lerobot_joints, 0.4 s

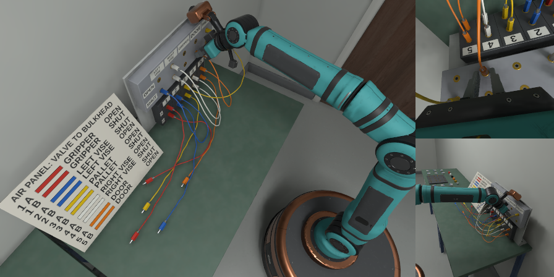R joints 7 10 82 11 44 -17, 911 -66 220, 70 6 -71, -9 100 0, 23. Camera 429 518 897, 29 -39 -87, -78 -62 2
{"j1.pos": 6.5, "j2.pos": 9.8, "j3.pos": 82.3, "j4.pos": 11.5, "j5.pos": 44.3, "j6.pos": -16.7, "grip.pos": 21}

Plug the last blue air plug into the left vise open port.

{"j1.pos": 5.5, "j2.pos": 5.8, "j3.pos": 84.0, "j4.pos": 17.0, "j5.pos": 48.3, "j6.pos": -24.8, "grip.pos": 21}
